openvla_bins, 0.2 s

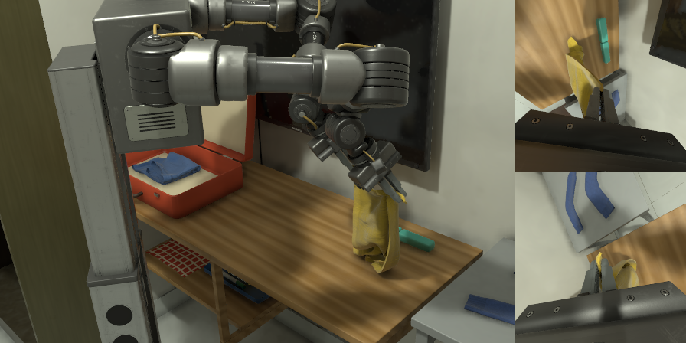R 321 53 1385, 64 68 36, -69 71 -13, 7. L 241 -13 1532, 61 71 36, 77 -64 -4, 4. Base. Camera 1727, -7 -89 -44

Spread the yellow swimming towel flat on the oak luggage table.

129 110 123 135 138 124 17 134 108 125 132 134 117 0 128 128 128
